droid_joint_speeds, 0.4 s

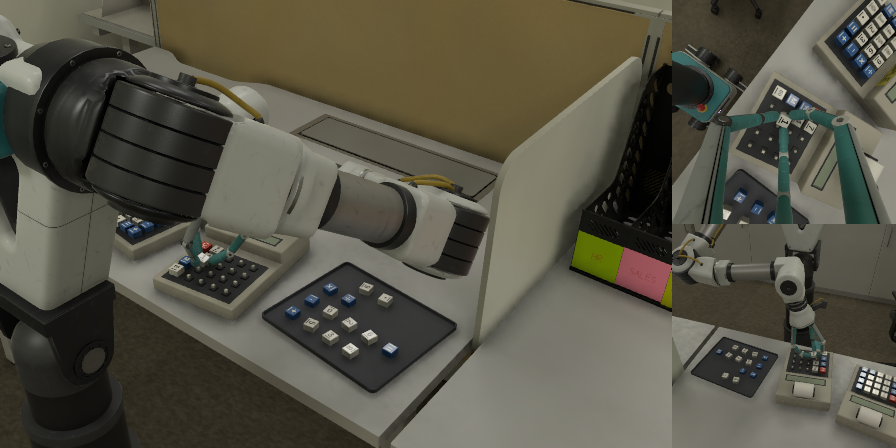R joints 58 21 -89 122 58 -80 91, 363 142 64, -5 30 -95, 99 14 -1, 19, tips 0 -15 199, 14 7 200, -15 8 199. Torso joints 378. Camera -344 -670 821, 67 50 -55, 61 -79 1

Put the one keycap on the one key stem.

[-0.01, -0.01, 0.00, -0.01, -0.01, 0.01, 0.00, 0.98, 0.000, 0.000, 0.000, 0.000, 0.000, 0.000, 0.000, 0.000, 0.000, 0.000]
